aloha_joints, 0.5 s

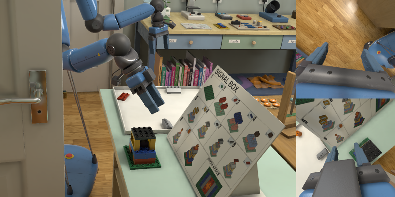R joints 40 8 110 14 -83 -21, 504 -506 150, 59 -18 -79, -29 -96 0, 48. L joints 17 13 99 2 -104 120, 521 342 81, 14 0 -99, -68 -73 -10, 94. Torso joints 657. Base. Camera 470 -1627 673, 1 91 -41, 100 3 7
[0.298, 0.234, 1.722, 0.040, -1.818, 2.097, 1.00, 0.706, 0.143, 1.923, 0.248, -1.448, -0.362, 0.51, 0.657, 0.000, 0.000, 0.000]

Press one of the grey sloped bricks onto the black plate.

[0.298, 0.234, 1.721, 0.041, -1.817, 2.097, 1.00, 0.209, 0.132, 1.824, -0.477, -1.431, 0.716, 0.49, 0.657, 0.000, 0.000, 0.000]
